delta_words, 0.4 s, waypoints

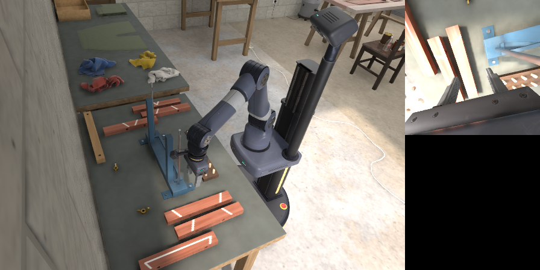R 24 855 700, -4 100 -2, -46 0 89, 58. Base. Camera 1789, 5 67 75, 100 -7 0

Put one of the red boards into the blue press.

R left 25 down 51 near 140 tipnear 3 cw 1 tipleft 7 B500500500
